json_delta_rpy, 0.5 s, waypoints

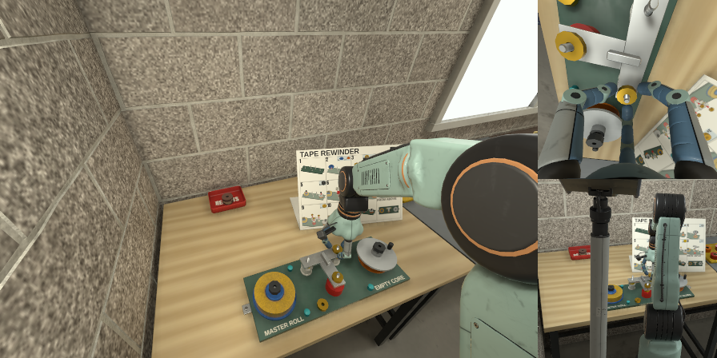R 451 -31 72, -1 0 -100, 100 -3 -1, 34, tips 0 -25 147, 22 13 147, -22 13 146. Base. Camera 65 205 619, 81 -5 -58, -6 -100 0

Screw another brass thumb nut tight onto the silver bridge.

{"arm": {"position": {"x": -0.1, "y": -0.2, "z": 0.4}, "rotation": {"roll": 0.3, "pitch": 0.1, "yaw": 62.2}, "thumb": {"thumb_x": 0.0, "thumb_y": 0.5, "thumb_z": 0.0}, "index": {"index_x": -0.7, "index_y": -0.7, "index_z": -0.1}, "middle": {"middle_x": -0.2, "middle_y": 0.3, "middle_z": 0.9}}, "base": {"forward": 0.6, "left": 0.2, "turn_left": 0.0}}
